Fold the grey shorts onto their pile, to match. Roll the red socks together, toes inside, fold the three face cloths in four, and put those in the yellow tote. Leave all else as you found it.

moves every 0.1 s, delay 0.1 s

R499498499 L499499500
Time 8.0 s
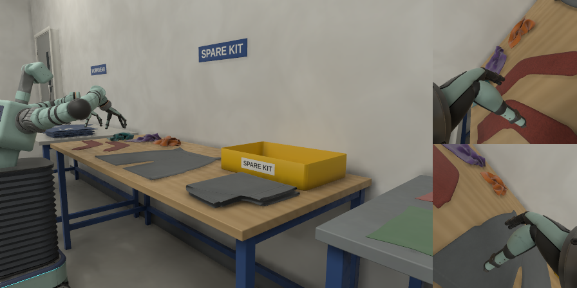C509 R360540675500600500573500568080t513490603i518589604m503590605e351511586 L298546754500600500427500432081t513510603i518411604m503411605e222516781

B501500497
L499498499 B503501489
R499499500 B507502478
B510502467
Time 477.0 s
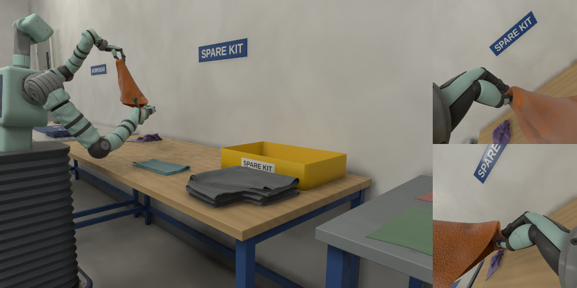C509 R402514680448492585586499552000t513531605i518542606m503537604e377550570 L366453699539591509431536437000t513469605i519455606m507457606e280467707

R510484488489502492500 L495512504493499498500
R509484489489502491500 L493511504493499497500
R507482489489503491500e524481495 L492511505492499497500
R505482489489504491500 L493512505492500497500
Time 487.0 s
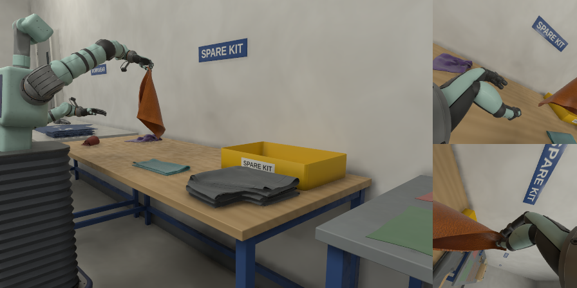C509 R412464666550555433585486551000t513532605i519542606m503537605e374447609 L325525714583521448446500416056t513495604i518426605m504426605e216541681

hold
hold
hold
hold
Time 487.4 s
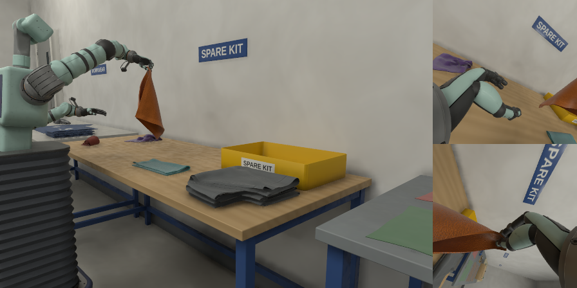C509 R412464666550555433585486551000t513532605i519542606m503537605e374447609 L325525714583521448446500416056t513495604i518426605m504426605e216541681

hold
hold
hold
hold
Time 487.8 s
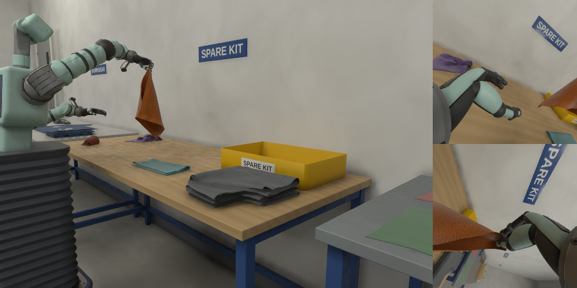C509 R412464666550555433585486551000t513532605i519542606m503537605e374447609 L325525714583521448446500416056t513495604i518426605m504426605e216541681

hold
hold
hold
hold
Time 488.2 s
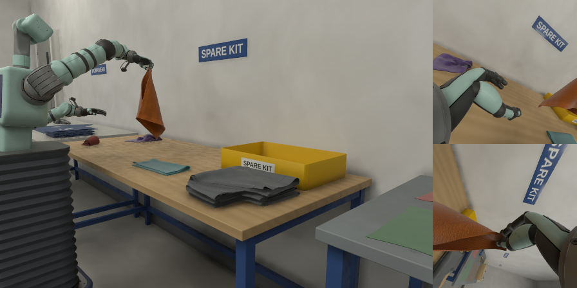C509 R412464666550555433585486551000t513532605i519542606m503537605e374447609 L325525714583521448446500416056t513495604i518426605m504426605e216541681

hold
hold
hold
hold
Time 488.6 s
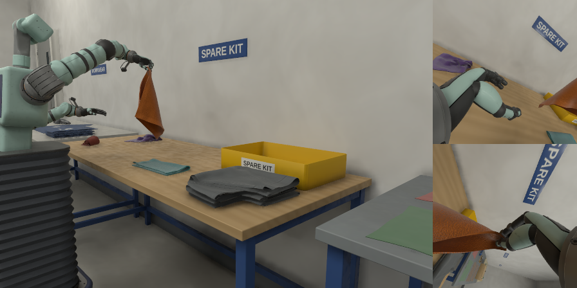C509 R412464666550555433585486551000t513532605i519542606m503537605e374447609 L325525714583521448446500416056t513495604i518426605m504426605e216541681

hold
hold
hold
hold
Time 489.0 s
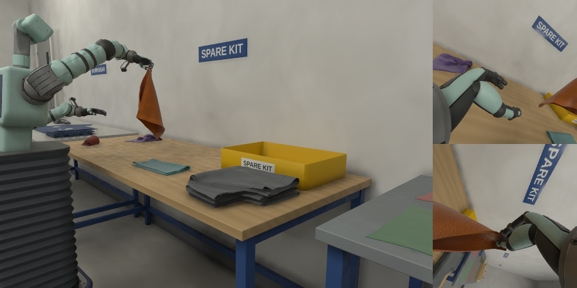C509 R412464666550555433585486551000t513532605i519542606m503537605e374447609 L325525714583521448446500416056t513495604i518426605m504426605e216541681

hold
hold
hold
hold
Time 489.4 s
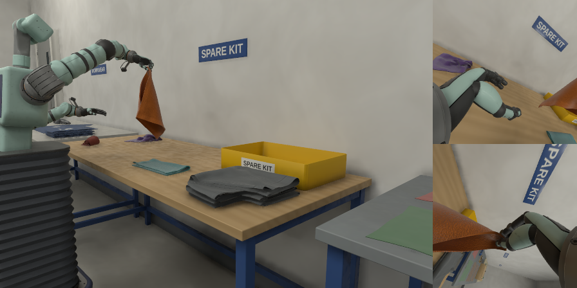C509 R412464666550555433585486551000t513532605i519542606m503537605e374447609 L325525714583521448446500416056t513495604i518426605m504426605e216541681

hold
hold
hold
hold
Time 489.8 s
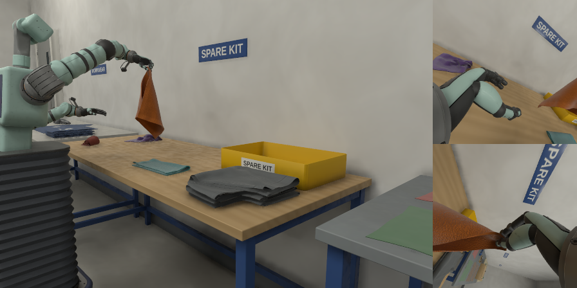C509 R412464666550555433585486551000t513532605i519542606m503537605e374447609 L325525714583521448446500416056t513495604i518426605m504426605e216541681

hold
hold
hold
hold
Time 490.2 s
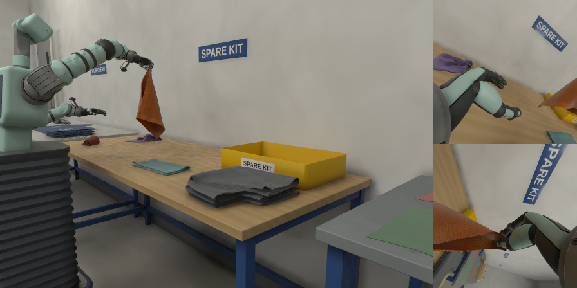C509 R412464666550555433585486551000t513532605i519542606m503537605e374447609 L325525714583521448446500416056t513495604i518426605m504426605e216541681

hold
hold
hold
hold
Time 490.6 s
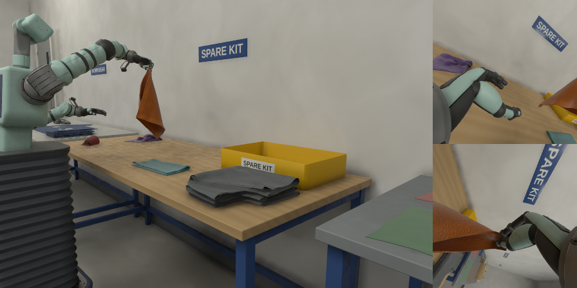C509 R412464666550555433585486551000t513532605i519542606m503537605e374447609 L325525714583521448446500416056t513495604i518426605m504426605e216541681

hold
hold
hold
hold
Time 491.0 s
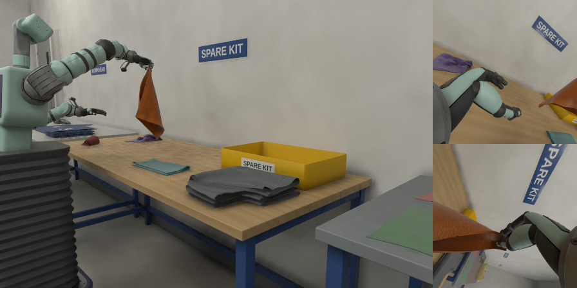C509 R412464666550555433585486551000t513532605i519542606m503537605e374447609 L325525714583521448446500416056t513495604i518426605m504426605e216541681

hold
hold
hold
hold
